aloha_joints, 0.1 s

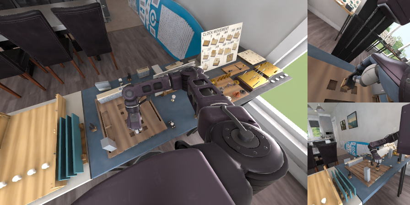R joints 67 31 -92 107 107 -81 -91, 300 -35 105, -6 1 -100, -95 30 6, 2, tips 12 31 104, 20 44 105, 5 46 105, -8 35 47, -18 35 43. Torso joints 683. Base. Head -25 58. Camera 114 -31 629, 48 -22 -85, -42 -91 0
[1.165, 0.549, -1.610, 1.874, 1.876, -1.415, -1.582, 0.02, 0.012, 0.031, 0.104, 0.020, 0.044, 0.105, 0.005, 0.046, 0.105, -0.008, 0.035, 0.047, -0.018, 0.035, 0.043, 0.683, 0.000, 0.000, 0.000, -0.435, 1.011]

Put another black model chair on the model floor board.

[1.288, 0.337, -1.774, 1.742, 1.965, -1.413, -1.746, 0.00, 0.014, 0.042, 0.100, 0.018, 0.038, 0.103, 0.004, 0.041, 0.102, -0.009, 0.036, 0.047, -0.018, 0.035, 0.042, 0.682, 0.000, 0.000, 0.000, -0.432, 1.012]
